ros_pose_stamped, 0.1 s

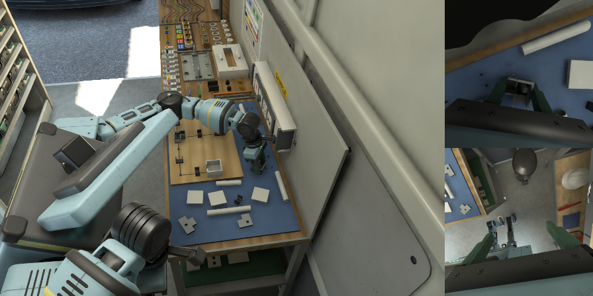R 330 -278 339, 0 0 -100, 0 -100 0, 110. L 686 257 24, 25 -17 -95, -56 -83 0, 47. Base. Camera 417 -559 1009, 10 69 -72, 99 -13 1
right_pose: {position: {x: 0.3305, y: -0.2783, z: 0.3393}, orientation: {x: -1.000, y: 0.000, z: 0.000, w: 0.000}}
right_gripper: {position: 0.1100}
left_pose: {position: {x: 0.6859, y: 0.2575, z: 0.0243}, orientation: {x: 0.945, y: -0.289, z: 0.147, w: 0.046}}
left_gripper: {position: 0.0471}
base: {forward: 0.0000, left: 0.0000, turn_left: 0.000}

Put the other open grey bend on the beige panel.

left_pose: {position: {x: 0.6781, y: 0.2631, z: 0.0353}, orientation: {x: 0.945, y: -0.289, z: 0.147, w: 0.046}}
left_gripper: {position: 0.0366}
base: {forward: 0.0000, left: 0.0001, turn_left: 0.000}
